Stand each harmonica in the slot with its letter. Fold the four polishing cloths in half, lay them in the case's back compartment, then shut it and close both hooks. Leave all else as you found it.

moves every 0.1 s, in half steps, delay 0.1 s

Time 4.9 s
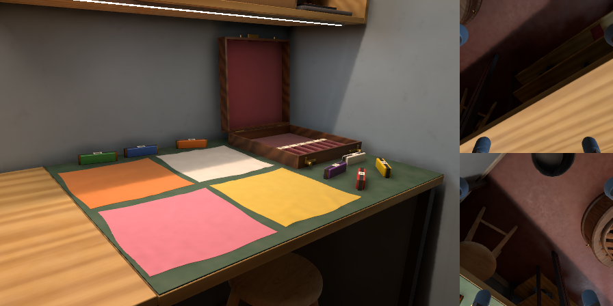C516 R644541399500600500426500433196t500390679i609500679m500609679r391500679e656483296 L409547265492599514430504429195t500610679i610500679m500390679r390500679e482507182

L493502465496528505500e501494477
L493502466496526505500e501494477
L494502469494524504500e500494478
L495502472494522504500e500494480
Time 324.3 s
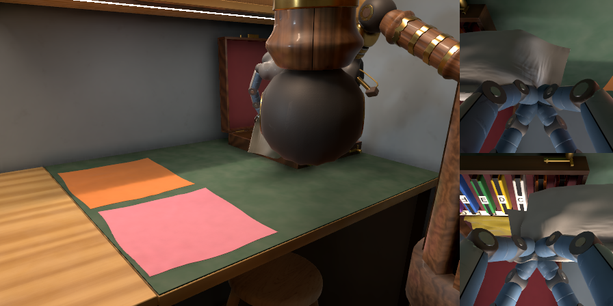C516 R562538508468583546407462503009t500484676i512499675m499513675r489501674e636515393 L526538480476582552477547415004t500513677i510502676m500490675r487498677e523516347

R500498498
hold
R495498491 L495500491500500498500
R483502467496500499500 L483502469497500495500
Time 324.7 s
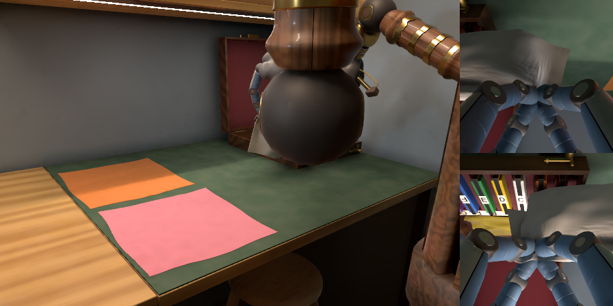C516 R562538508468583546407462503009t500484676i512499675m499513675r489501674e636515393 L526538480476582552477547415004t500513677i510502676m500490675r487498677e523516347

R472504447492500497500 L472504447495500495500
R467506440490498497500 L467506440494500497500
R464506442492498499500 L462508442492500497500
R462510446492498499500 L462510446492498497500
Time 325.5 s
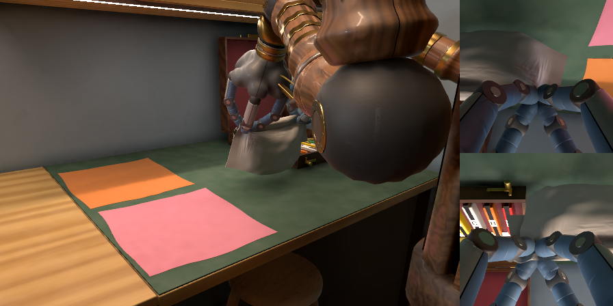C516 R547542486469588535406465505009t500484676i512499675m499513675r489501674e638514391 L511542458482588545480541411003t500513677i510502676m500490675r488498677e533513329

R471520477492498501500 L471520477494498499500i493498496
R475524490494498501500 L475524490494498499500
R477528503496498499500 L477528503494498499500
R480530513496498499500 L480530511494500499500
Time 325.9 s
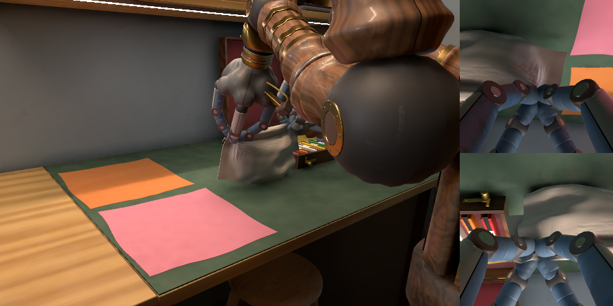C516 R541547482469590530406466506009t500484676i512499675m499513675r489501674e636515392 L505547454483590541482538409003t500513677i510502676m500490675r488498677e535513326

R481530517496498499500 L481530517496500499500
R483528522496500499500 L481528521496498497500r510502494
R482526524496500499500 L480528523
R480526523496500497500 L480528525496500497500
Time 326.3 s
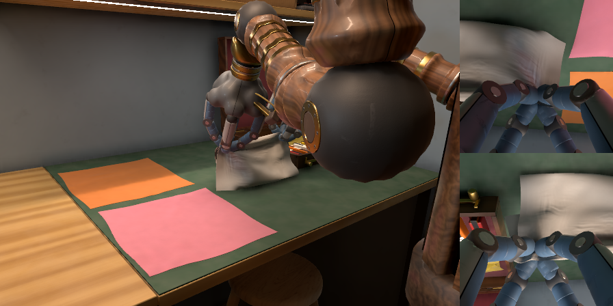C516 R537554486470591527406467506009t500484676i512499675m499513675r489501674e631515396 L501554458484591537483535408003t500513677i510502676m500490675r488498677e531514332

R478526525496500497500 L480526525496500497500
R480524527496500497500 L478524527496500497500
R480522527496500499500 L478524525496500497500
R480522527496498499500 L478520525496500497500
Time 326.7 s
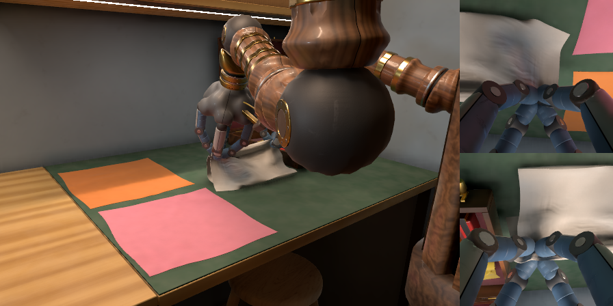C516 R532560492472593524405469507009t500484676i512499675m499513675r489501674e624516402 L496561465485593534483532407003t500513677i510502676m500490675r488498677e527515339

R480522527496498497500 L480518527496500497500
R480518527496500497500 L480518527497500495500
R478514527496500497500 L478518527
R478514527494500497500 L475514529496500497500
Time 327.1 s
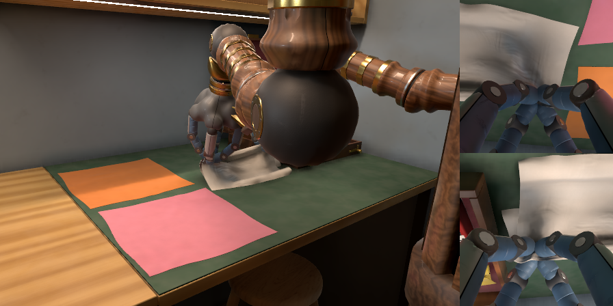C516 R527565499473594520405471507009t500484676i512499675m499513675r489501674e617516408 L491565471488594532484530406003t500513677i510502676m501490675r488498677e521516347

R478514527 L478512527496500497500
R477512529496500497500 L478512527496500497500
R478510527496500497500 L478512527497500495500
R480510527496500499500 L478512527497500495500
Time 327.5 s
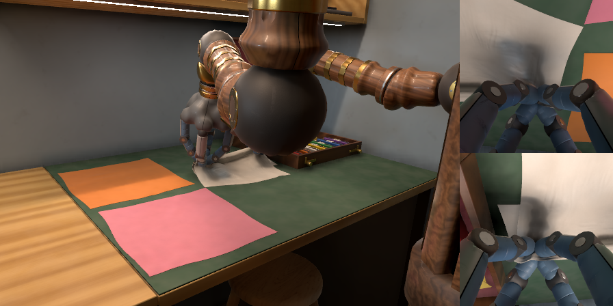C516 R522569505475595517404473508009t500484676i512499675m499513675r489501674e609514415 L486569477490595529485527405003t500513677i510502676m501490675r488498677e515516355

R480512525496500499500 L480512525496500497500
R482510524496500497500 L482510524
R485508520 L485506520498502498500
R490504513498500500500 L490504513
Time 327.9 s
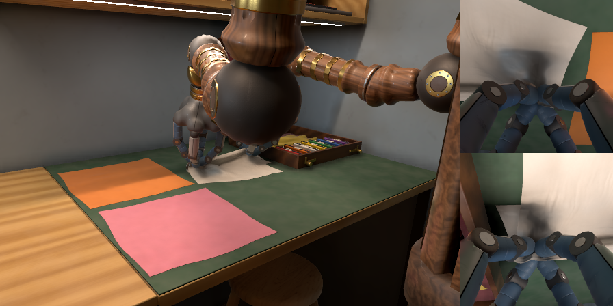C516 R517572511476596514404475509009t500484676i512499675m499513675r489501674e603512422 L481572483492596526485525404003t500513677i510502676m501490675r488498677e509514362

R493502507498500500500 L491502509
R497500504 L495502503500500500500
R500498502
R500498500
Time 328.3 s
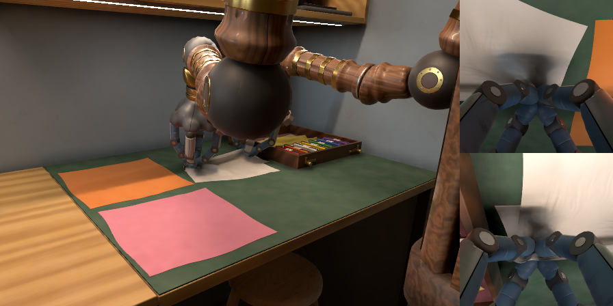C516 R516572513477596512403476509009t500484676i512499675m499513675r489501674e600511425 L479573485493596525485524404003t500513677i510502676m501490675r488498677e507514365

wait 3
L500500500
R502500500 L502500500
R502500502
hold
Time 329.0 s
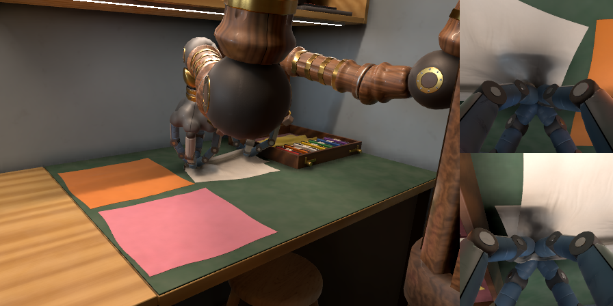C516 R516573513477596513403476509009t500484676i512499675m499513675r489501674e600511425 L480573485493596526485524404003t500513677i510502676m501490675r488498677e507514366

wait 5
R502496498 Lt500494497
L500496500m499507497r509502495
Lt500497498i497498498m499503499r506502497
R500498498 Lt500502500i504498501m500497502r499502500
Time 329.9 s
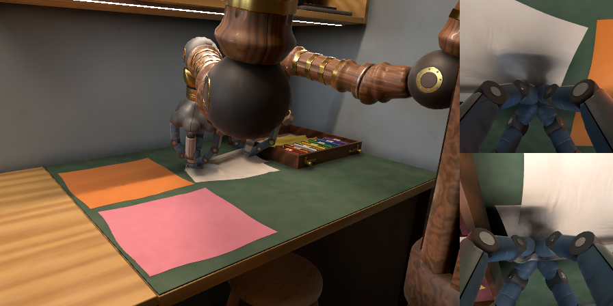C516 R516572514477596513403476509009t500484676i512499675m499513675r489501674e600511425 L480573485493596526485524404003t500513677i510502676m500490675r488498677e507514366

Lt500505501i508498503m500492503r495502501
Lt500505502i508498503r494502502
hold
Rm501494497 Lt500503501i504500501m499496501r496500501
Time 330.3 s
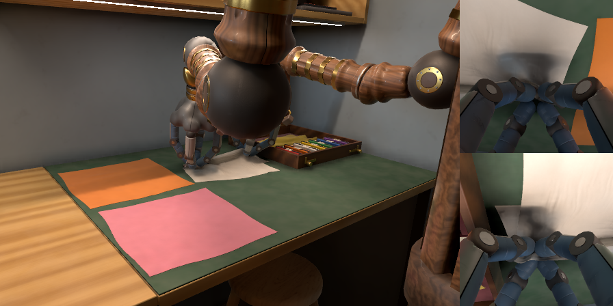C516 R516572513477596513403476509009t500484676i512499675m499513675r489501674e600511425 L480573486493596526485524404014t500517678i516500678m501484678r484500678e507514366

Rt500501500i498501499m501497499r500499500 Lt500504500i504500500m499496500r496500500
R500496498t500497502i505501502m501504502r494499503 L502496498m500496500
Rt500495503i509501504m501508504r490500505
Rt500493502i511501504m501510503r489500504 Lt500502499i502500500m500497500r498500500
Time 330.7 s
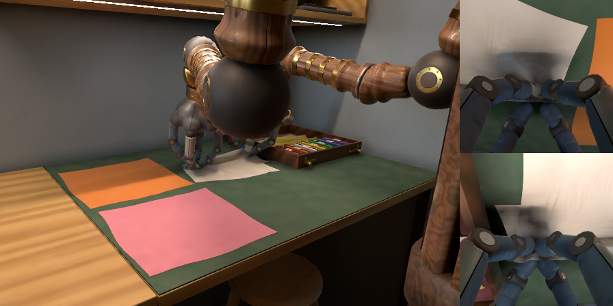C516 R516572513477596513403476509011t500483677i513499675m499514676r488500675e600511425 L480572486493596526485524404023t500521679i521500678m500479679r479500679e507514366

R502496498t500493501i510501502m500509502r490500502 L500498498t500503500i504500500m500496500r496500500
R502494498t500498500i504500501m500504500r496500501 L500494498i503500500m500497500r497500500
R502490498t500496500i504500500m500504500r495500500 L503490496498500498500t500503500i504500500m500496500r496500500
R503486496i503500500m500503500r497500500 L503486496
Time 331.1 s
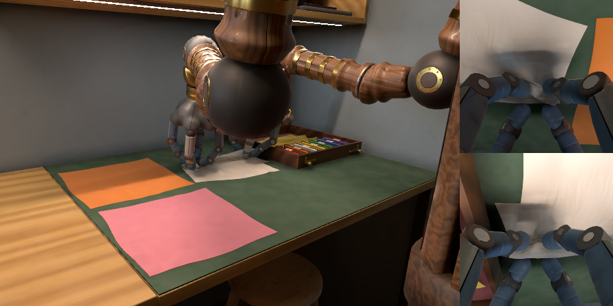C516 R516572513477596513403476509029t500476679i524500679m500524679r476500679e600511425 L480572485493596526485524404029t500524679i524500678m500476679r476500679e507514366

R505482493498500498500 L505482497
R506482489 L507480493t500501500
R507484483498500500500 L512482490498500498500
R510488475 L516486488
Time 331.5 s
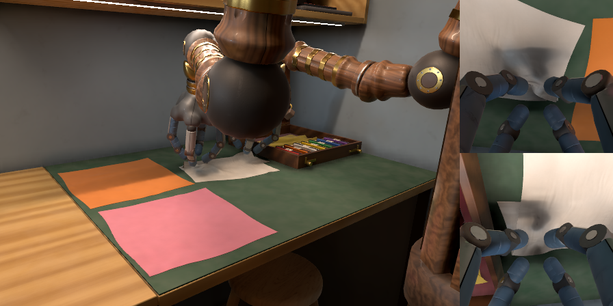C516 R517568512478597512403477509034t500473679i527500679m500526679r473500679e600511425 L480569485494597525485524404034t500526679i527500678m500473678r473500679e507514366

R515492468498500500500 L521494485
R518498460 L523500483500500498500
R519502458498498502500 L525502482
R519504456 L527502480500500498500
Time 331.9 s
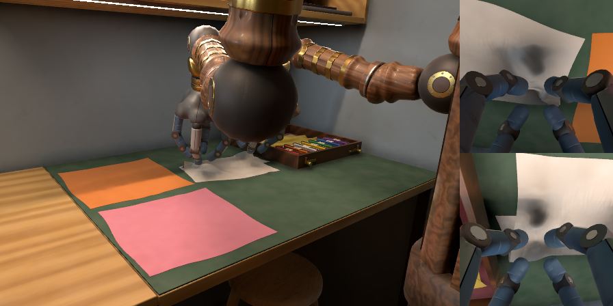C516 R519567505478597511403477510034t500473679i527500679m500527679r473500679e604513420 L485567482495597524486523404034t500527679i527500678m500473678r473500679e509514363

R519504456498500502500 L527504480500502498500
R517504456496500501500 L525504482500502498500
R516506462 L521506485500500498500
R513510470 L519508485500500498500
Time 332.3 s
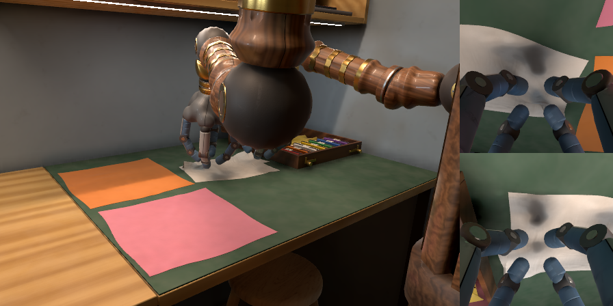C516 R523568496476597509404476510034t500473679i527500679m500527679r473500679e610515414 L490568478497597525485524404034t500527679i527500678m500473678r473500679e512515359

R509512479 L514512488
R508514485 L510514489
R508514489 L507514491
R505514491 L505512491
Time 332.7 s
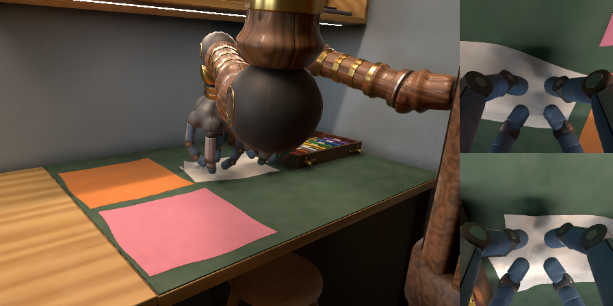C516 R526571491476597508403476510034t500473679i527500679m500527679r473500679e614515411 L493571475498597525485524404034t500527679i527500678m500473678r473500679e514515356

R505512493 L505510493
R505508495 L503508494
R503504496 L503506496
hold
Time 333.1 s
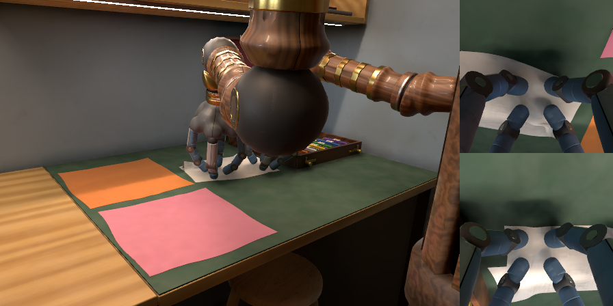C516 R527573490476597508403476510034t500473679i527500679m500527679r473500679e616515409 L494573474498597525485524404034t500527679i527500678m500473678r473500679e515516354

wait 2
R502500498 L500500498
L500502498
R500502498 L500504498
L502504500t500501501
R500502498t500500501 L502504500
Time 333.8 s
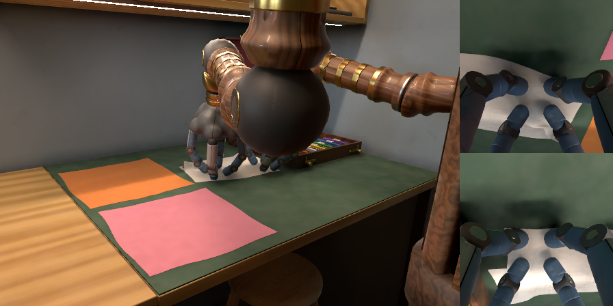C516 R527574490476597508403476510034t500473678i527500679m500527679r473500679e616515409 L494574474498597525485524404033t500526678i527500678m500473678r473500679e516516354

hold
hold
R501504496 L504504499t500503501
R503502494t500498501 L507504495t500503502
R505502491 L509504491
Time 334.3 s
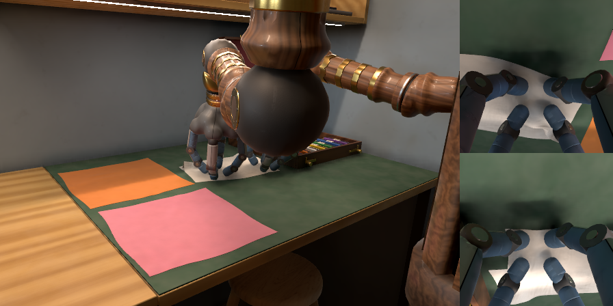C516 R527574489477597508403476510032t500475678i527500679m500527679r473500679e616515409 L495574473497597524485524404033t500525678i527500678m500473678r473500679e515516355

R508502487 L514504488500500498500
R512502486 L517504484t500505502
R515504484498500500500t500496501 L519506481t500506503
R517504482t500495502 L519506479t500507503
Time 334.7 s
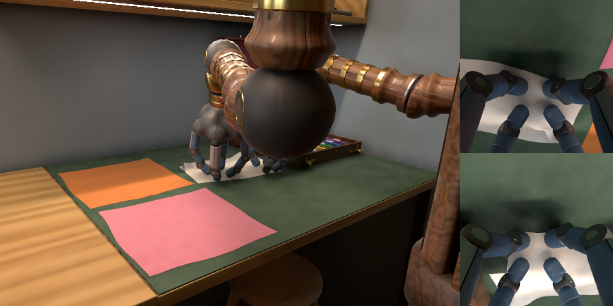C516 R529574487477597508403476509031t500476678i527500679m500527679r473500679e618516408 L497574471498597524485524404031t500523677i527500678m500473678r473500679e517516353

R517504482t500494502 L519506479t500509504
R517506482t500493503 L521508479t500510504
R517506482 L521508479
R517506480t500491504 L522510477498500498500t500512505
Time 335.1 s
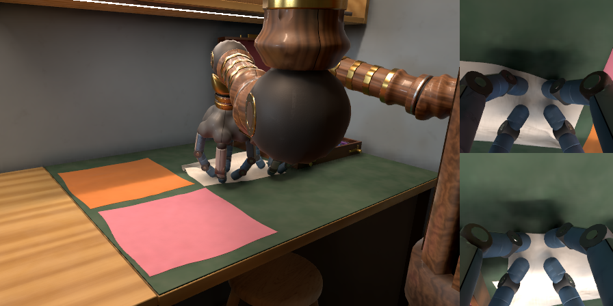C516 R532575484477597508403476510030t500477677i527500679m500527679r473500679e621516405 L500575468498597525485524404030t500522677i527500678m500473678r473500679e520516349

R517506480 L522510477t500513505
R517508480498500500500t500490504 L524510475t500514506
R519508481t500489505 L524510475t500515506
R519508481t500488505 L524510475t500517507
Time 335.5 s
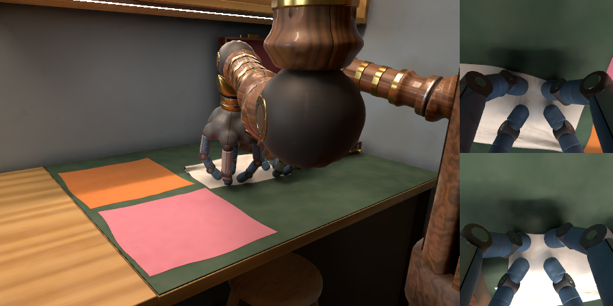C516 R535575481477597507403476509030t500478676i527500679m500527679r473500679e624516402 L504575464498597524485524404029t500522676i527500678m500473678r473500679e522516345

R519508481498500498500t500487506 L524510475t500518507
R519508479t500486506 L524510475498500498500t500519507
R519510479t500485506 L524510475t500520508
R519510479t500484506 L524512475t500520508
